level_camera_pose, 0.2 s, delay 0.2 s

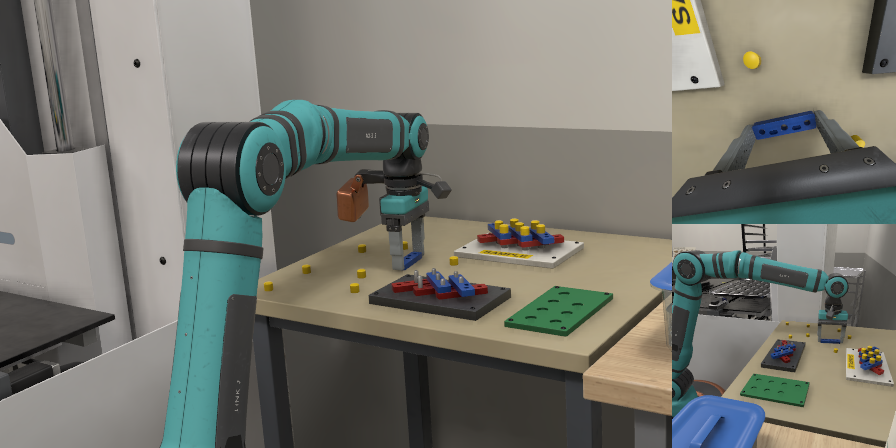R 90 534 1784, 0 100 0, -47 0 -88, 82. Camera 549, -2 25 97, 100 8 0
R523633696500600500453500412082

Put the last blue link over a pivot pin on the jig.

R523623693500600499430499428071
